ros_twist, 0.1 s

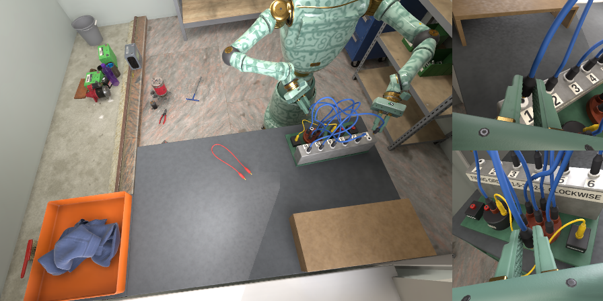R 555 -187 156, 68 48 -56, 57 -82 0, 14. L 710 63 173, 73 -50 -47, -57 -82 -1, 14. Base. Camera 1158 -573 1028, -46 -1 -89, 11 99 -7

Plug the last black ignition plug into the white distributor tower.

right_twist: {linear: {x: 0.001, y: -0.008, z: -0.015}, angular: {x: 0.00, y: 0.00, z: 0.00}}
right_gripper: {position: 0.000}
left_twist: {linear: {x: -0.001, y: 0.004, z: -0.018}, angular: {x: 0.00, y: 0.00, z: 0.00}}
left_gripper: {position: 0.000}
cmd_vel: {linear: {x: 0.000, y: 0.000}, angular: {z: 0.00}}
